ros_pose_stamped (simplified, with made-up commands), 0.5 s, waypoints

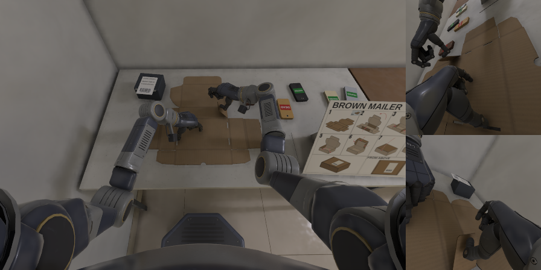R 643 -58 62, 15 41 -90, 54 72 42, 28, tips 16 17 107, 16 77 107, 6 43 75, -10 40 66, -21 39 60. L 503 53 15, 2 -3 -100, -42 90 -3, 64, tips 14 10 123, 15 -94 125, 6 -44 74, -10 -41 66, -21 -39 60. Base. Head 0 59. Camera 98 1 683, 51 0 -86, 0 -100 0
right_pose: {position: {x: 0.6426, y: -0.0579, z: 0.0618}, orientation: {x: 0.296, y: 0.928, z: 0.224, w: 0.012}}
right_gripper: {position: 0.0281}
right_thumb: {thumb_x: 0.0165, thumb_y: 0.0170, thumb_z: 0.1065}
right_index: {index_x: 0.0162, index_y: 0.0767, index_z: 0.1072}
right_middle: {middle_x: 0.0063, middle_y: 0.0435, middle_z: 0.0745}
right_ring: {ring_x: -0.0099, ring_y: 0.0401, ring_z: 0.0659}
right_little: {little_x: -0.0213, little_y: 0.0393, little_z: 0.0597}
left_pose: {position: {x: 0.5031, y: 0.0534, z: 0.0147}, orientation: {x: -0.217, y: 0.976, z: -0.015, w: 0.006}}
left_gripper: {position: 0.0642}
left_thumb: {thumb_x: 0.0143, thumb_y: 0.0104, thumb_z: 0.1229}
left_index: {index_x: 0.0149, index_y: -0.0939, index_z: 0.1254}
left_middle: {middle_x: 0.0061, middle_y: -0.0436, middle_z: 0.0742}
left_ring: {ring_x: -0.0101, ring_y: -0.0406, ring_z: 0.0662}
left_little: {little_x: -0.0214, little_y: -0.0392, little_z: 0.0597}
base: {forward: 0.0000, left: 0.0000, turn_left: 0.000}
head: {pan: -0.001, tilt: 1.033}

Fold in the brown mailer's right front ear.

right_pose: {position: {x: 0.6436, y: -0.0637, z: 0.0656}, orientation: {x: 0.295, y: 0.924, z: 0.242, w: 0.011}}
right_gripper: {position: 0.0278}
right_thumb: {thumb_x: 0.0165, thumb_y: 0.0173, thumb_z: 0.1064}
right_index: {index_x: 0.0159, index_y: 0.0766, index_z: 0.1081}
right_middle: {middle_x: 0.0064, middle_y: 0.0435, middle_z: 0.0748}
right_ring: {ring_x: -0.0099, ring_y: 0.0401, ring_z: 0.0657}
right_little: {little_x: -0.0211, little_y: 0.0394, little_z: 0.0598}
left_pose: {position: {x: 0.5022, y: 0.0521, z: 0.0057}, orientation: {x: -0.216, y: 0.976, z: -0.005, w: 0.002}}
left_gripper: {position: 0.0360}
left_thumb: {thumb_x: 0.0140, thumb_y: -0.0173, thumb_z: 0.1251}
left_index: {index_x: 0.0165, index_y: -0.0793, index_z: 0.1266}
left_middle: {middle_x: 0.0061, middle_y: -0.0437, middle_z: 0.0742}
left_ring: {ring_x: -0.0105, ring_y: -0.0410, ring_z: 0.0654}
left_little: {little_x: -0.0211, little_y: -0.0393, little_z: 0.0598}
base: {forward: 0.0001, left: -0.0002, turn_left: 0.000}
head: {pan: 0.000, tilt: 1.033}
